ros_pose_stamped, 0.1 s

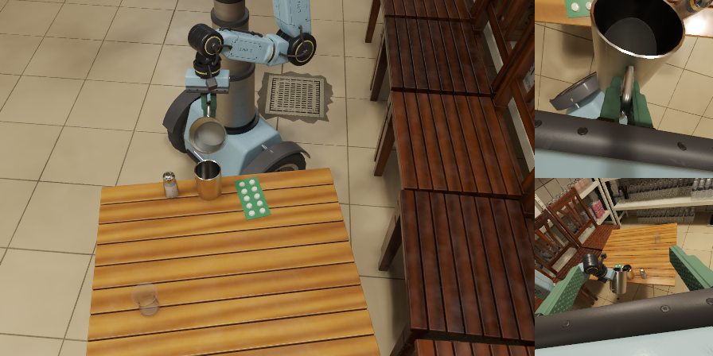R 397 -64 1204, 18 93 -32, 97 -22 -10, 110. L 291 278 771, 15 17 -98, 75 -66 0, 10. Camera 841 1124 1734, -42 -46 -78, -76 65 2
right_pose: {position: {x: 0.3972, y: -0.0640, z: 1.2037}, orientation: {x: -0.654, y: -0.484, z: -0.429, w: 0.393}}
right_gripper: {position: 0.1100}
left_pose: {position: {x: 0.2907, y: 0.2784, z: 0.7711}, orientation: {x: -0.906, y: -0.408, z: -0.101, w: 0.046}}
left_gripper: {position: 0.0099}

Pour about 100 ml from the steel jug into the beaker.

right_pose: {position: {x: 0.3970, y: -0.0641, z: 1.2040}, orientation: {x: -0.653, y: -0.484, z: -0.429, w: 0.393}}
left_pose: {position: {x: 0.2943, y: 0.2718, z: 0.7721}, orientation: {x: -0.907, y: -0.407, z: -0.100, w: 0.044}}
left_gripper: {position: 0.0000}
